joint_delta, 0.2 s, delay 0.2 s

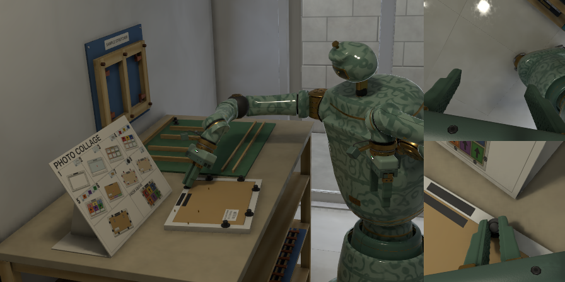R joints 107 38 -86 90 -141 83 28, 713 -190 37, 58 5 -81, 8 -100 0, 13. L joints 153 79 -108 124 -119 137 -29, 400 363 131, 1 0 -100, -42 -91 0, 86. Torso joints 162. Base. Camera 1358 1346 791, -41 -84 -35, -89 45 -6

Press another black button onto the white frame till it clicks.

R498506498505499502501487 L500499500499500500500500 B500500500
